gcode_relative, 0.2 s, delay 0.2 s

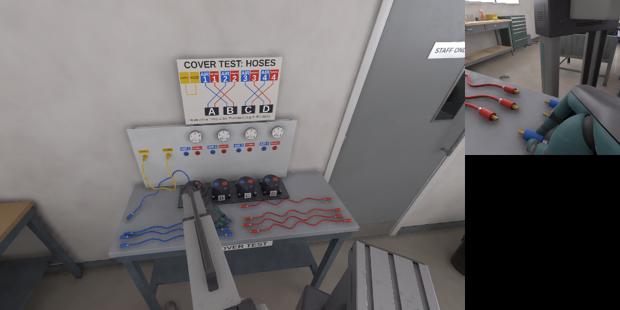R 296 -469 862, -47 -44 -76, -70 71 2, 0, tips 20 39 121, 16 60 122, 6 34 82, -8 31 76, -16 28 70. Base. Head -64 35. Camera -9 91 1696, 35 -74 -58, -90 -43 0

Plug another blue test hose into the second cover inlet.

G91 G1 X0.3 Y-0.2 Z11.6 A-0.6 B-0.8 C0.5 S0.0
